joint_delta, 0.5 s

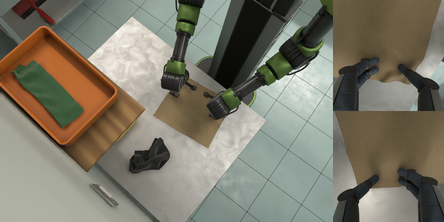R joints -27 -1 72 11 -109 17, 318 -79 837, 1 0 -100, 99 17 1, 40, tips 0 -29 145, 12 28 146, -12 28 146. L joints -18 -10 81 18 -106 27, 281 124 837, 1 0 -100, -99 -17 -1, 41, tips 0 29 145, 12 -28 146, -12 -29 146. Torso joints 842. Base. Camera 729 210 2141, -21 -19 -96, -66 75 0

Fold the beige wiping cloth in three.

R503508490497505496485t500506500i500490500m500492500 L506509491495501494485t500494500i500508500m500508500 B500500500
